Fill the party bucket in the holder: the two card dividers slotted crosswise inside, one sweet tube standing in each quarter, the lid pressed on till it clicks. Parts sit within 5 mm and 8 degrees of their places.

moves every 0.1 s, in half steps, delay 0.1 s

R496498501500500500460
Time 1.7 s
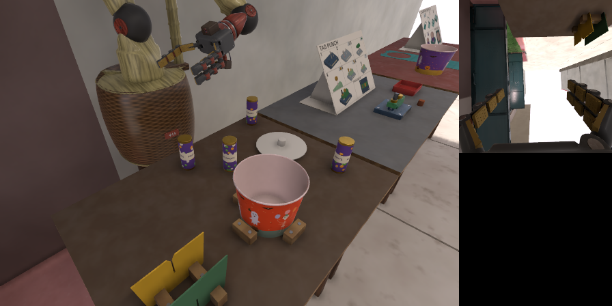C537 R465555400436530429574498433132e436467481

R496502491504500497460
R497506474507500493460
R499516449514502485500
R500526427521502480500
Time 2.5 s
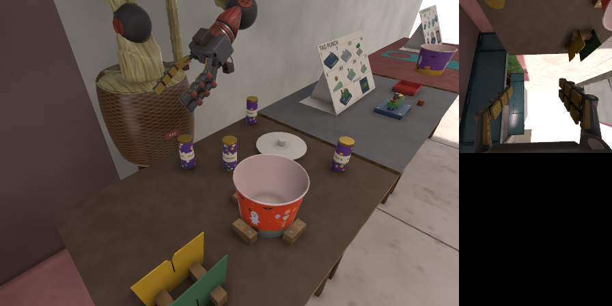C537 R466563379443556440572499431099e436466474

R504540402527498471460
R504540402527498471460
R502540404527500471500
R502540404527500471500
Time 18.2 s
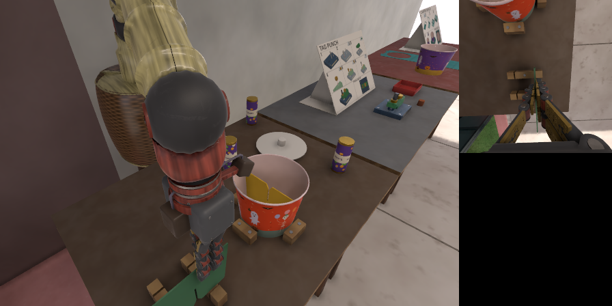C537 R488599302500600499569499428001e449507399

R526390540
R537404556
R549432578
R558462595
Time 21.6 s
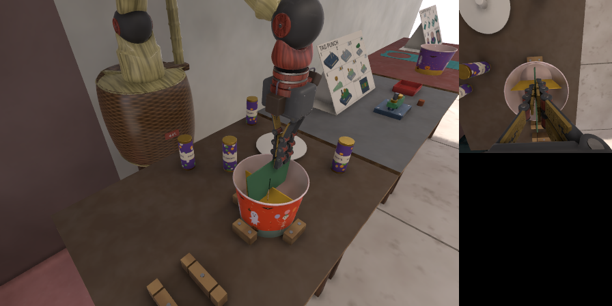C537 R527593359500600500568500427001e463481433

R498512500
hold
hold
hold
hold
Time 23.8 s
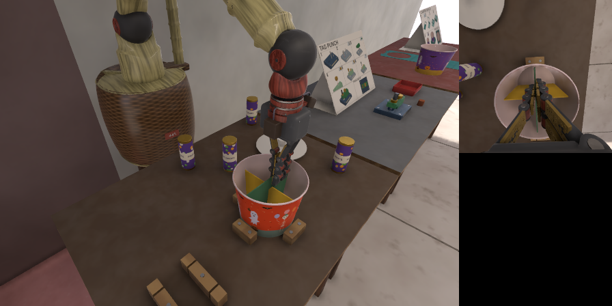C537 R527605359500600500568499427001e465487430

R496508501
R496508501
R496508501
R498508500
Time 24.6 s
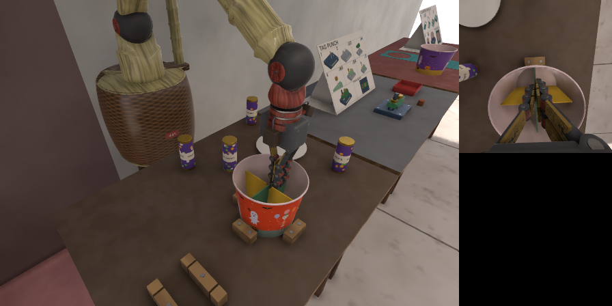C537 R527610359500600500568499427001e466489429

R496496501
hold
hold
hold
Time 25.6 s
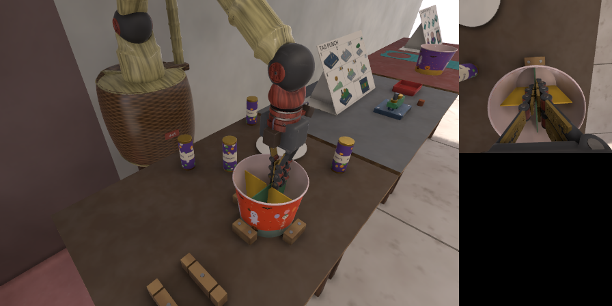C537 R527610359500600499568499427001e466489429

hold
hold
R496494503
R496480503
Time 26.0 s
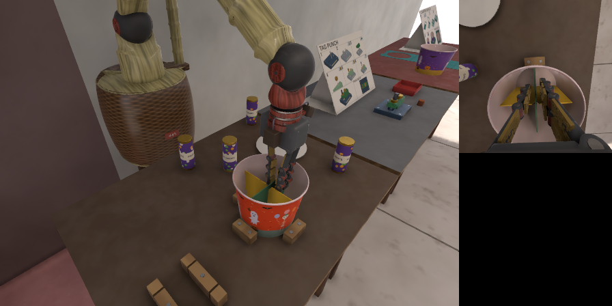C537 R527610359500600499568499427020e466489429

R496460501
R498434498
R494416503500500500540
R485412519500502500540
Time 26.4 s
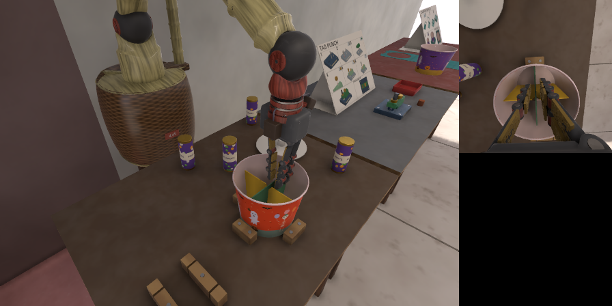C537 R527603359500600499568499427020e464486431

R469424542500504500540
R454456568500506500540
R441486586502506502540
R433506598502506502535
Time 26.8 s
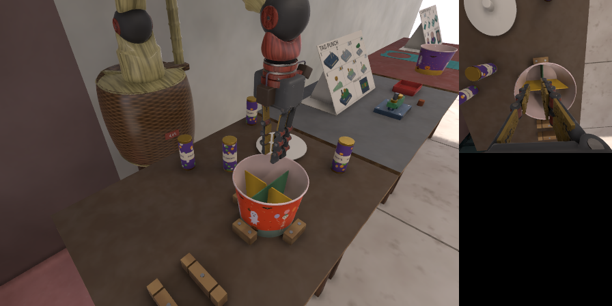C537 R522589367501600498567498425029e458474439

R433508598502506502500
R433508598502506502500
R436506593502506502500
R442506582
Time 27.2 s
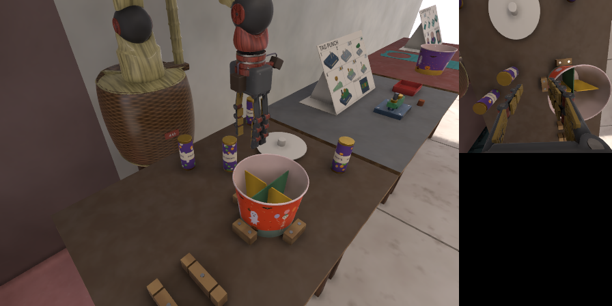C537 R509591386501600499563499423063e448465452

R452504568500504500500
R464502549e478494526
R477500531502502502500
R488500514
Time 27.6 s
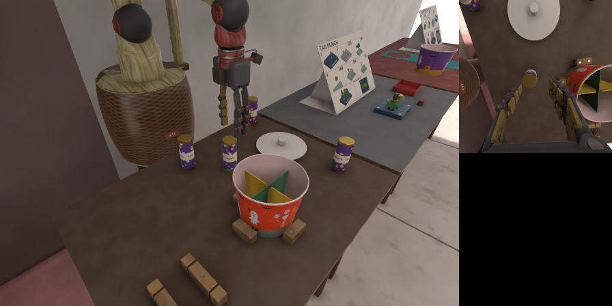C537 R499592401501600498561498421063e440460462

R495498505
hold
hold
R494512503
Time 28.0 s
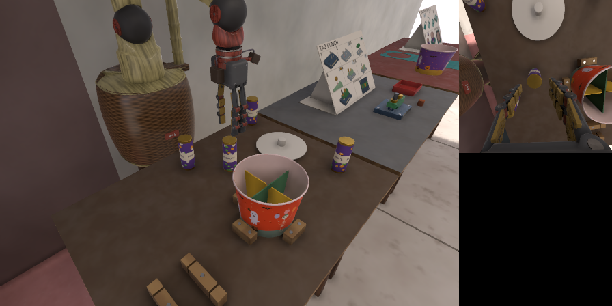C537 R498593403500600499561499421063e440460463

R494530503
R493548503
R496550501500500498471
R496542501
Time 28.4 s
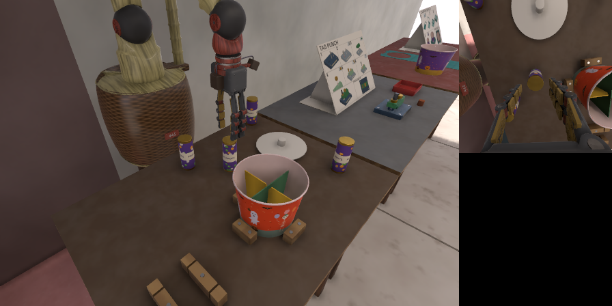C537 R498598403500600500561500421064e442462461

R496526501
R496512501
hold
hold
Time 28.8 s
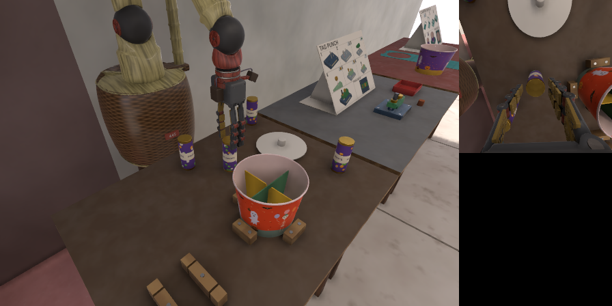C537 R498605403500600500561499421056e444465459

hold
R498496500
hold
hold
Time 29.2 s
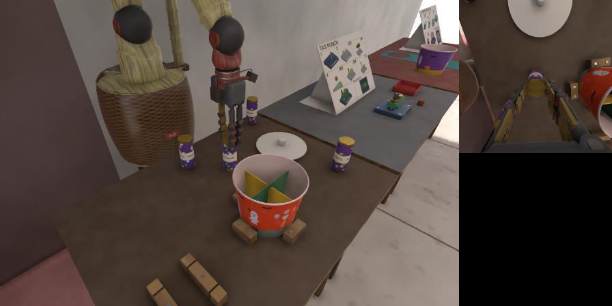C537 R498606403501600499561499421042e444465459

R498478500500502500490
R500456498
R503426485500502500500
R505410471500502500500
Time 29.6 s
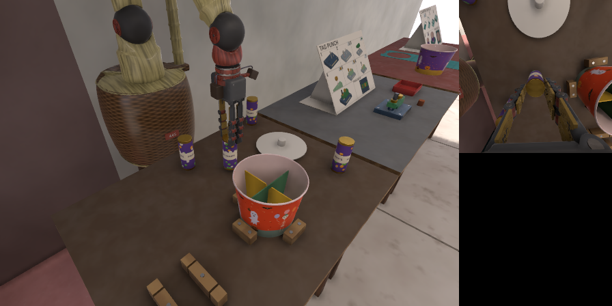C537 R498602403501600499560499420042e442463460

R511400451500504500500
R515400440500506500500
R518404432500506502500
R519408427500506500500
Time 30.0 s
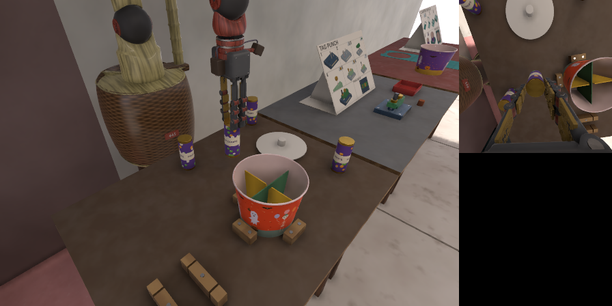C537 R500583395501600499558499419041e440458461

R521424417500504500500
R523442406500504500500
R528468397500504500500
R527486395498506498500
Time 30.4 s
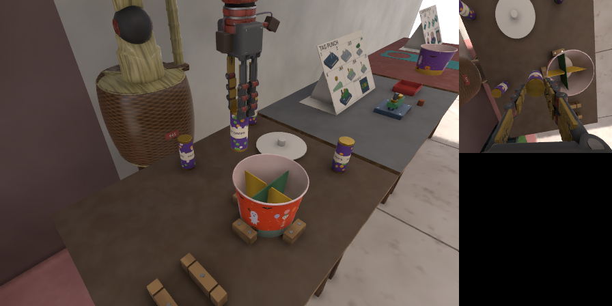C537 R505568378500600500555500417041e443458453

R523496406498504498500
R518496423498504498500
R513496449
R507498470
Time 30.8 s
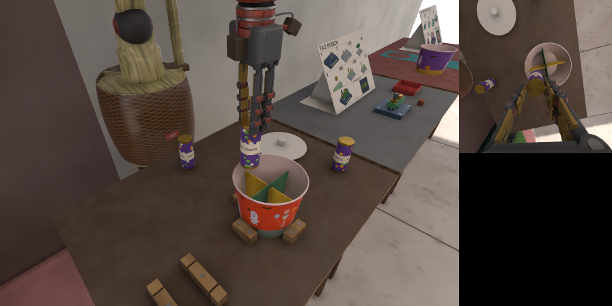C537 R510567359500600500553500415041e450465440

R501496486
hold
Re508518490
hold
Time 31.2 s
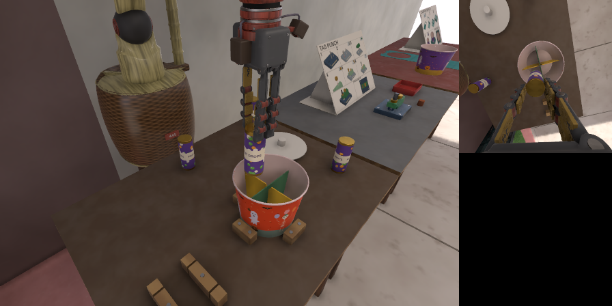C537 R511567354500600499552499415041e451467437

hold
hold
R498512500
R496532501
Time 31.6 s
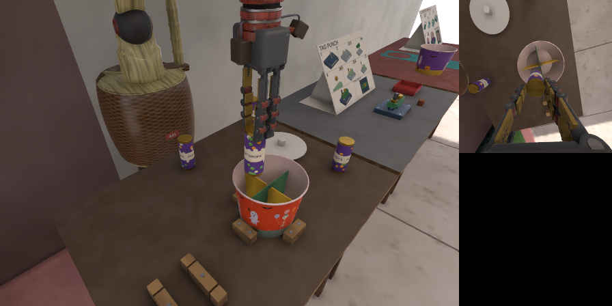C537 R511567354500600499552499415041e451468437

R496556503
R496570503
R496580503
R496582501
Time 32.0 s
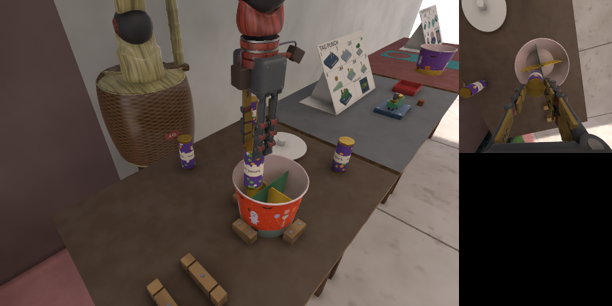C537 R511579354500600500552500415041e453471435

R496578503
R498570502
R498558502
R496550501
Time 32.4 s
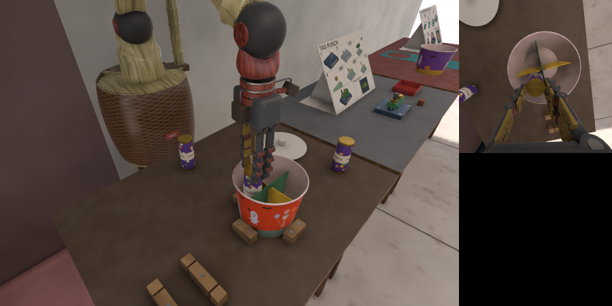C537 R511595354500600500552500415041e456477431

R498536500
R496526501500500500510
R498510500498500500509
hold
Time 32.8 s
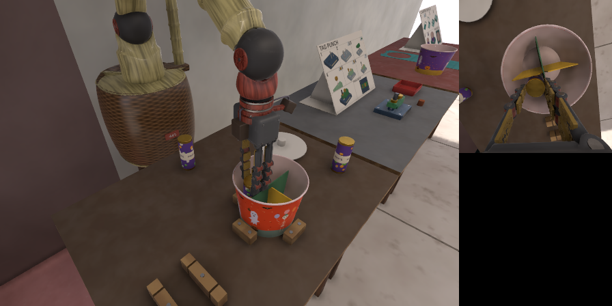C537 R511603354500600500552500415041e457481429

R498496502
hold
hold
hold
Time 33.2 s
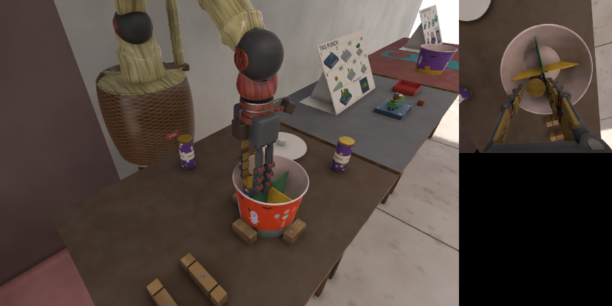C537 R511603354500600499552499415050e457482429

hold
R496478501
R496458503500500500513
R493430507
R481422520502496500500
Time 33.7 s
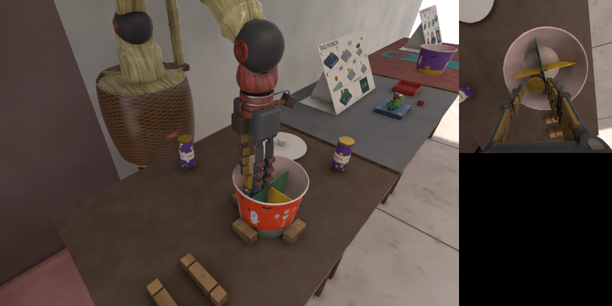C537 R511598355500600499552499415050e456480430

R457440543502494500500
R433472567500492500500
R420498584500492500500
R419502586502492500500
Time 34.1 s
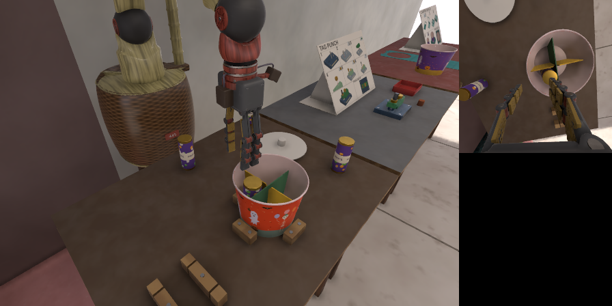C537 R502589364501600498556498417063e450470439

R421504586502492502500
R422504584502490502500
R421504586502490502500
R419504586502492502500
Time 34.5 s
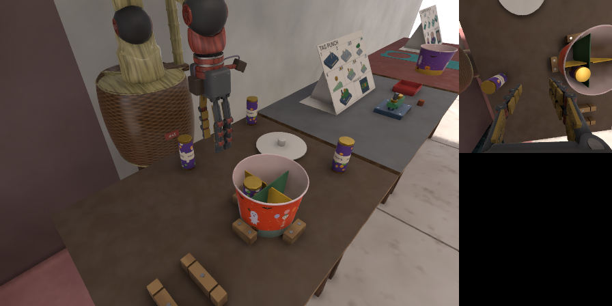C537 R486590382501600499561498421063e439461452

R420504584500492502500
R425504579500492502500
R434504569502492502500
R446502557
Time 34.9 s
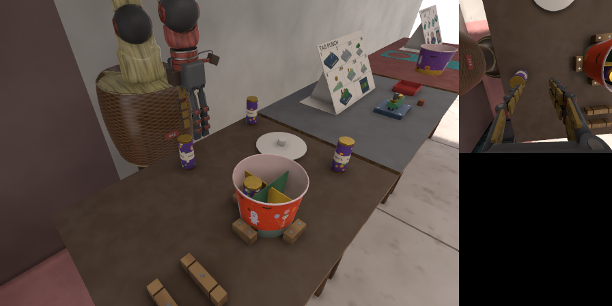C537 R471592398501600498565498424063e429456465

R463502540502496502500
R476500525
R488498512
R493498505
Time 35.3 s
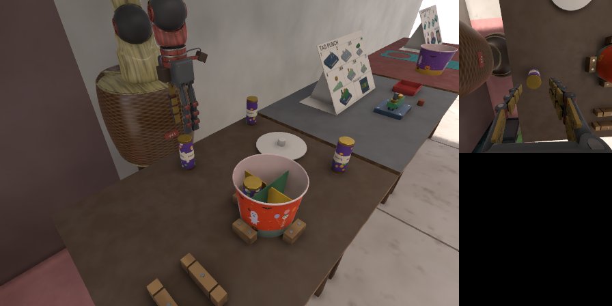C537 R464593406500600499567499426063e424454472

hold
hold
R496512501
R494530501
R493548503
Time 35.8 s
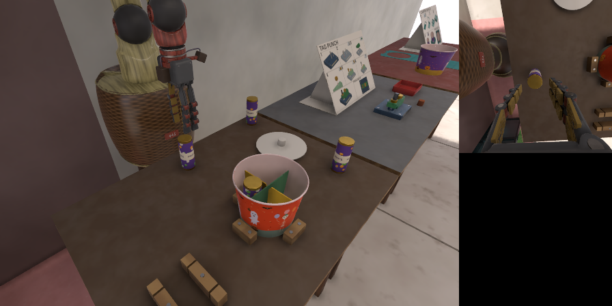C537 R464593406500600499567499426063e424454472

R494550501500500500471
R496542501
R498528500
R498512500
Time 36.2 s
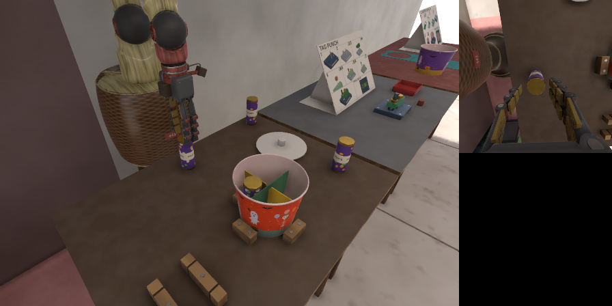C537 R463604406500600500567500426063e427457466

hold
hold
hold
hold
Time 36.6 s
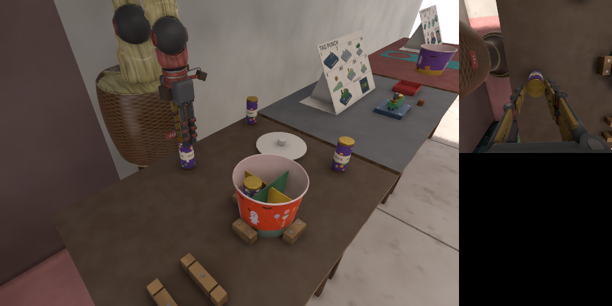C537 R463605406500600500567500426042e428458466

hold
hold
R498482500500500498490
R502462500500498498500
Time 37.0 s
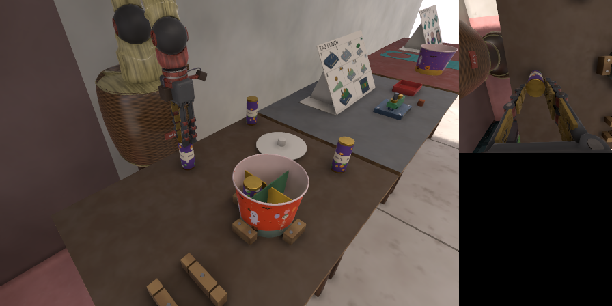C537 R463605406500600500567500426041e428458465

R513438492500496500500
R529426478500494500500
R550426462500494500500
R566432451500494500500
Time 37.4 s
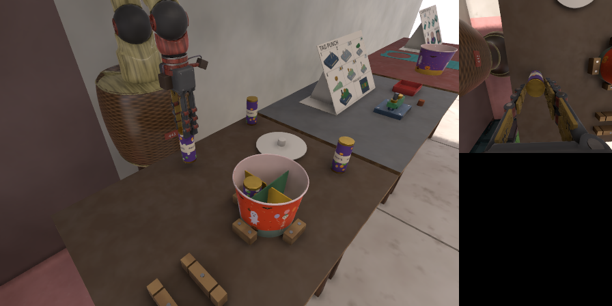C537 R466595404500600499569499428041e426455469

R572438448500494500500
R574438448500492500500
R572436448500492498500
R572436448500492498500
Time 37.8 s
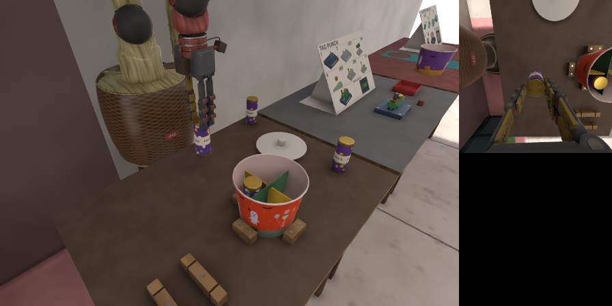C537 R480583394499600499572500431041e431454464

R571440446500494498500
R575446445500494498500
R579456443500494498500
R580468440500492498500
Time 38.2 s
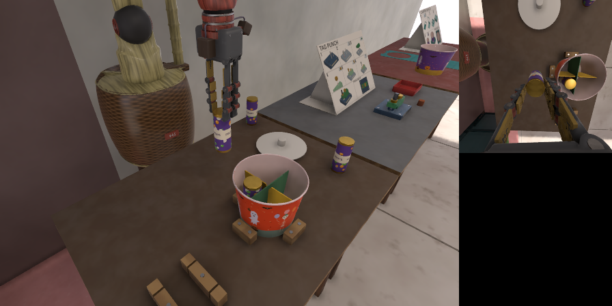C537 R495571383500600500576500434041e438455457

R580482440500492498500
R579492443498494498500
R568498451498494498500
R554498461
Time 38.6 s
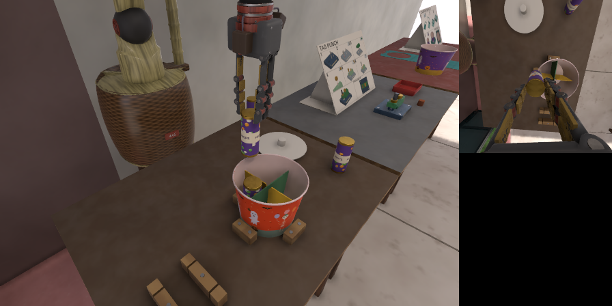C537 R512567371500600500579500438041e449460446

R534496475500496498500
R521496484
R507496493
hold
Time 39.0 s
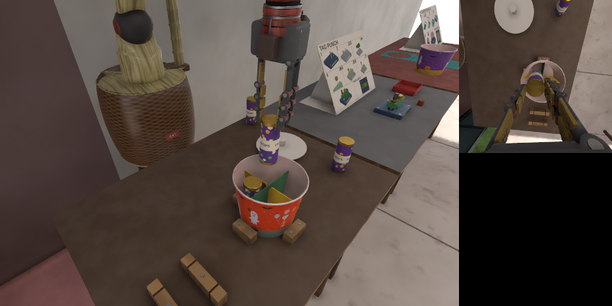C537 R521567364500600500580500440041e456465440

hold
hold
hold
R498512500
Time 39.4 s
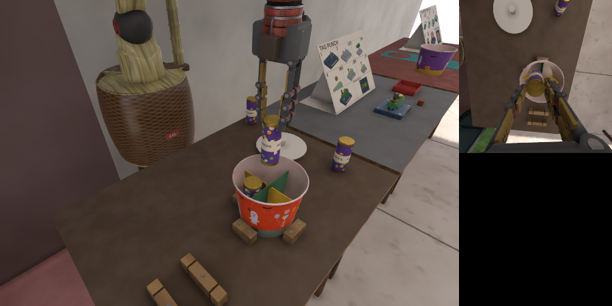C537 R522567364500600500580500440041e456465440

R498530500
R496556501
R496570501
R496582501
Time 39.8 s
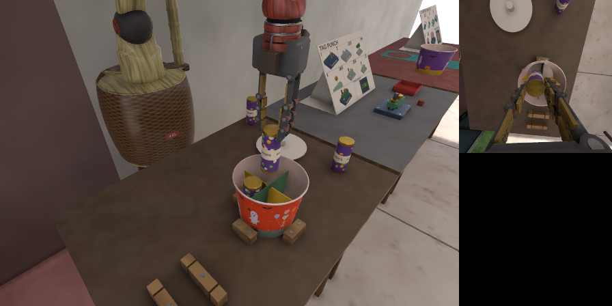C537 R522575364500600500580500440041e457468439

R496580501
R496576501
R496570503
R496558503498500498500
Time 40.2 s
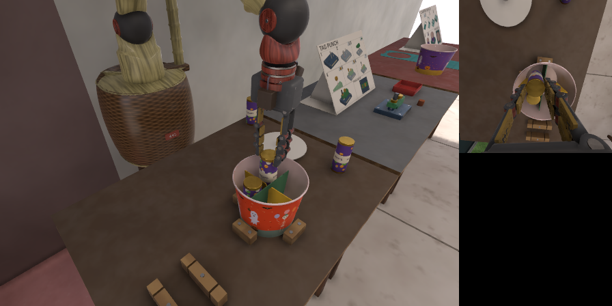C537 R522592364500600500580500440041e460474435

R496550503
R496536501
R498524500500500500510
R498510500500500500509
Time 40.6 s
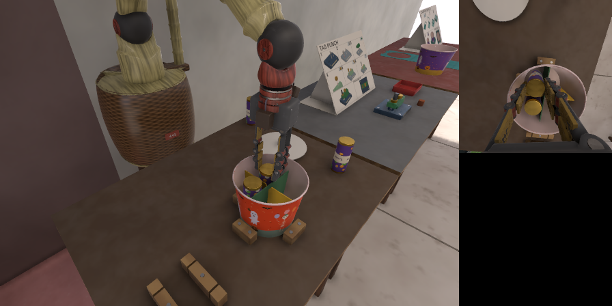C537 R522602364500600499580499440041e462478433

R496502501
R496498501
hold
hold
